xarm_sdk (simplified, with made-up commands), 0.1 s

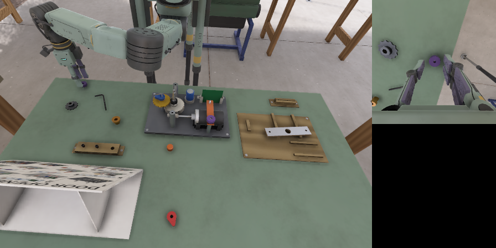R 350 -408 881, 0 0 -100, -100 1 0, 44. Base. Camera 1026 -79 1411, -59 12 -80, 14 99 4
arm.set_servo_cartesian([349.7, -408.3, 880.9, -179.8, 0.1, -90.7])
arm.set_gripper_position(309)
base.move(0.0, 0.0, 0.0)

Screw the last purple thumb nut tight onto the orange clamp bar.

arm.set_servo_cartesian([349.0, -408.5, 865.6, -179.9, 0.1, -90.7])
base.move(0.1, 0.0, 0.0)
